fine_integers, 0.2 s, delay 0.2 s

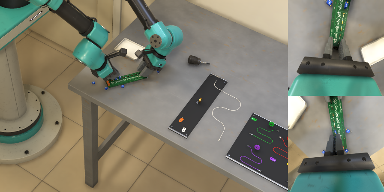R 671 -16 45, 31 49 -81, 82 -58 -4, 4. L 749 81 28, -33 -39 -86, -82 57 5, 20. Camera 1380 -1098 1416, -30 58 -75, 84 53 7
67127,-1577,4517,-24292,-12389,-7512,370,74897,8088,2835,12333,-23330,2674,1971

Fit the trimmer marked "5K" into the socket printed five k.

67211,-1534,4166,-24292,-12391,-7510,0,74886,8065,2852,12332,-23333,2669,1148
